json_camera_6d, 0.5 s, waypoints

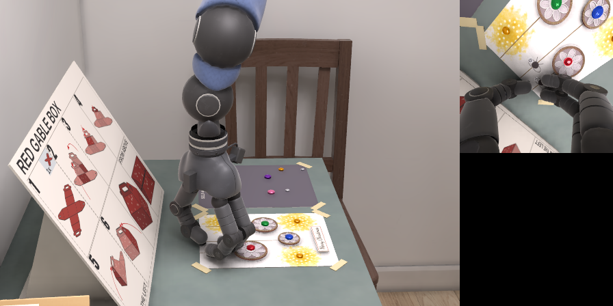R -34 155 1134, 0 91 42, 75 28 -60, 15, tips 0 -20 159, 15 17 160, -15 18 160. Base. Camera 1426, 1 -91 -42
{"arm": {"position": [-0.034, 0.155, 1.134], "rotation": [0.664, -0.315, 0.678, 0.748, 0.284, -0.600], "gripper": 0.015, "thumb": [0.000, -0.020, 0.159], "index": [0.015, 0.017, 0.160], "middle": [-0.015, 0.018, 0.160]}, "base": [0.000, 0.000, 0.000]}

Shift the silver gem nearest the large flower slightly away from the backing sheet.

{"arm": {"position": [-0.033, 0.162, 1.138], "rotation": [0.670, -0.310, 0.674, 0.742, 0.288, -0.605], "gripper": 0.015, "thumb": [0.000, -0.019, 0.158], "index": [0.015, 0.017, 0.160], "middle": [-0.015, 0.018, 0.160]}, "base": [0.000, 0.000, 0.000]}
